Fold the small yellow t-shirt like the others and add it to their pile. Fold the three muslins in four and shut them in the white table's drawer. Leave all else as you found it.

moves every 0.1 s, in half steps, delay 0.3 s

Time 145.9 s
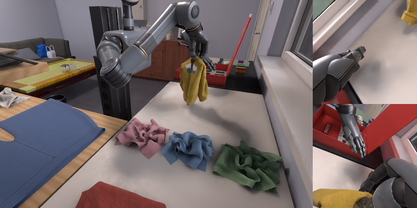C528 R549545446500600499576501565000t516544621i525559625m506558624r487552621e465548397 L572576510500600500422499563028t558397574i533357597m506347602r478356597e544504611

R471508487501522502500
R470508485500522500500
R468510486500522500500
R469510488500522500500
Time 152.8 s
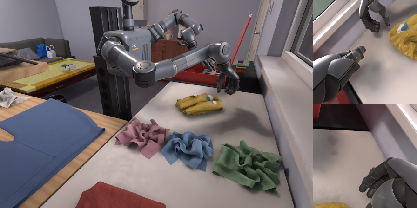C528 R590584444485599497597515521031t517523624i526570625m506571625r485571621e491554412 L572576510500600500422500563028t558397574i533357597m506347602r478356597e544504611

R447480431502494496500
R447480431502496496500
R446480430502496496500
R446480430501494495500
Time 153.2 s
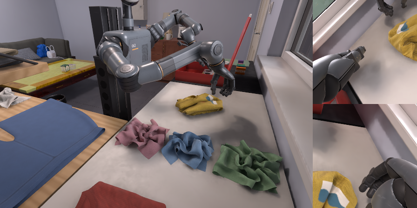C528 R578579429490599497596511526031t517523624i526570625m506571625r485571621e476554403 L572576510500600500422500563028t558397574i533357597m506347602r478356597e544504611

R447480431501494495500
R444480431502494496500
R444480431502494496500
R446480430502496496500e440480489
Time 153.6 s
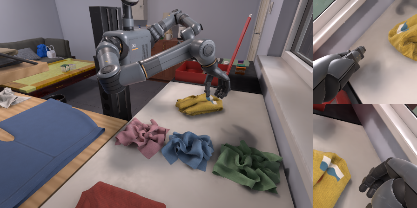C528 R566575414494600498595506530031t517523624i526570625m506571625r485571621e461553398 L572576510500600500422500563028t558397574i533357597m506347602r478356597e544504611

R446480430502496496500e444476492
R447480431502494496500
R449480435501496497500
R469488460501498497500
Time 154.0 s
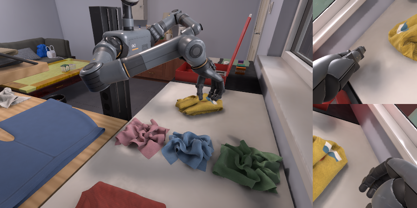C528 R553570399498600500594502534031t517523624i526570625m506571625r485571621e448549395 L572576510500600500422499563028t558397574i533357597m506347602r478356597e544504611

R490496487
hold
hold
hold
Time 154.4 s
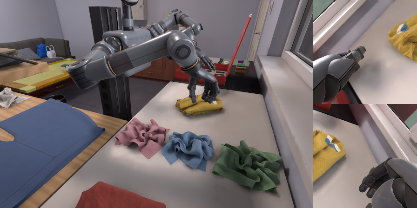C528 R546568390501600501593499536031t517523624i526570625m506571625r485571621e441547395 L572576510500600501422500563028t558397574i533357597m506347602r478356597e544504611

hold
Lt510507504i499504505m500502502
Lt522531519i498515514m500511509r501505506
Lt514561537i497523520m500525518r502514513
Lt481584544i497531520m500536518r503529520
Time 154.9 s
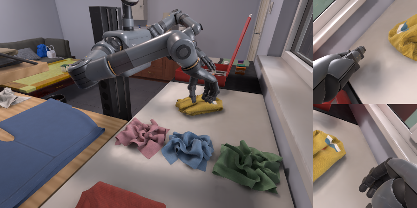C528 R546568390500600500593500536031t517523624i526570625m506571625r485571621e442547395 L572576510500600501422500563029t560398575i533358598m506348602r478356597e544504611

Lt444586530m500531512r502524515
Lt445559512m500520505r502516508
R500500500 Lt469527500m500509502r501512505
Lt487512497r501508503
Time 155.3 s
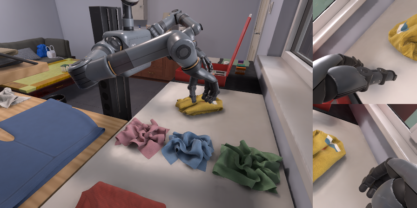C528 R547568390500600500593500536031t517523624i526570625m506571625r485571621e442547395 L572576510500600501422500563079t554482623i530390621m506384623r481381616e544504611

Lt494505498
hold
hold
hold
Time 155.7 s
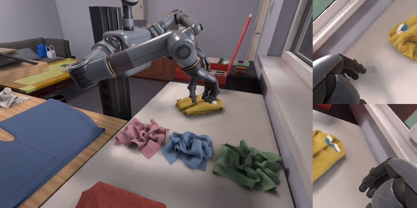C528 R547568390500600500593500536031t517523624i526570625m506571625r485571621e442547395 L572576510500600501422500563096t519512622i529393623m506393625r482392621e544504611

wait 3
R495506508502492496500 L485500474498490497500t499496501i499505502m500505500r501506500
R492512514505484492500 L470500446496480493500t499491502i499509502m500503500r500503500
R489516513505482490500 L464500433497476490500i499509501m500505500r500505500e541434394
R489516513505482490500 L464500433497474490500t500492501m500507500r501507500e532436383
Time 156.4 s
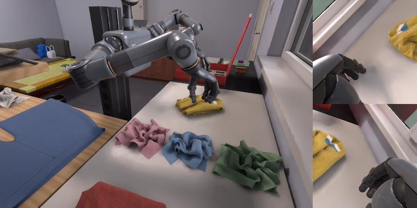C528 R547568390501600501593499537031t517523624i526570625m506571625r485571621e441547395 L572576510500600500421500562096t517512622i529394623m506393625r482393621e546502609

R491512517507482491500 L466498436497474490500t500495500i500504500m500512500r501511500e525446378
R492512519507482491500 L466498439496476493500t500494500i499506500m500512500r501512500e516460379
R492514519507482491500 L466500436495476491500t500491500m500511500r500505500
R491514517507482491500 L465500435495474491500t500494500i499507500m500506500r501506500
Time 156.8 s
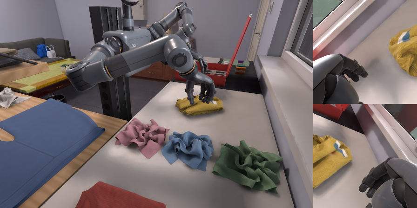C528 R545571394508600505587491549031t517523624i526570625m506571625r485571621e438551396 L564576495507600498412507547083t517502624i528404625m506401625r483402621e553489584

R490514515505482490500 L464500436495474491500t500491500i499510500m500505500r500505500
R491516517507482491500 L465502437497476490500t500495500i499507500m500505500r501507500
R494518525508482493500 L466512439498478489500i500505500m500505500
R496522528509482492500 L466522439500480488500t500495500i500505500m500505500r500505500
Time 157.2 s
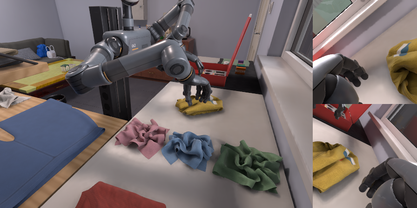C528 R543574398513599511578483560031t517523624i526570625m506571625r485571621e437554397 L557575481514599497405514528065t517494624i527412625m506413625r484412621e553484557

R496526528511482491500 L466528439499480487500t500497500m500505500r500505500e459518385
R496526528513484490500 L466528439499480487500t500495500i500505500m500505500r500505500
R495526531513482490500 L463528438501480486500i500505500m500505500r500505500
R496524528511484491500 L464526444501482486500t500496500i500505500m500505500r500505500
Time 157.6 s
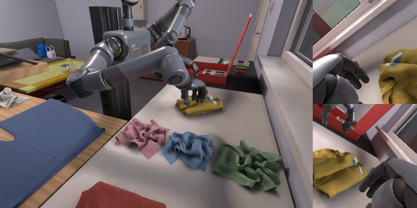C528 R542578404518597519567474569031t517523624i526570625m506571625r485571621e437560398 L549579467522597499403522512052t517488624i527420625m506419625r484418621e547487531

R499514517507490496500 L479516466499490491500t500496500r500504500e483538452
R500504507 Lt500496500e517532490
L500502500498500501500t500496500i500503500m500501500r500504500e529530501
R500508512503494498500 L489510481498494497500t500499500i500501500m500501500r500501500e500534477
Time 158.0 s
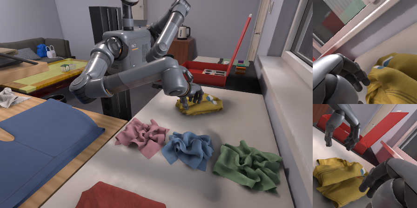C528 R541584410522593529557464574031t517523624i526570625m506571625r485571621e437565400 L542584455533595503405533498042t517484624i526426625m506426625r485425621e538495513

R498520520508486493500 L475520454501486490500t500497500i500501500r500502500e464544444
R497518514508490493500 L475518459501488490500t501484497i499508499m500505499e475548454
R499508505503496498500 Lt500498500i500501500m500501500e512548486
L501500502t500501500m500501500r500501500e535542507
